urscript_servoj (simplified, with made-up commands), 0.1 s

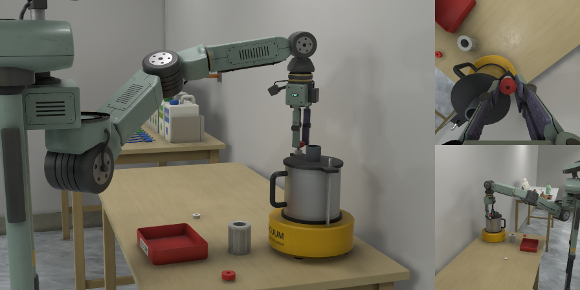R joints -52 119 96 62 62 99 -151, 802 190 268, 0 0 -100, 65 76 0, 29. Torso joints 612. Base. Camera 153 -1314 557, 27 95 -19, 96 -27 0
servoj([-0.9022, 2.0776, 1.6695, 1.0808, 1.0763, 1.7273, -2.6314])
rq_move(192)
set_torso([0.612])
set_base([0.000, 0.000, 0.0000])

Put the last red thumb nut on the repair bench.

servoj([-0.8856, 2.0915, 1.6560, 1.0348, 1.0767, 1.7660, -2.5409])
rq_move(203)
set_base([0.000, 0.000, 0.0001])
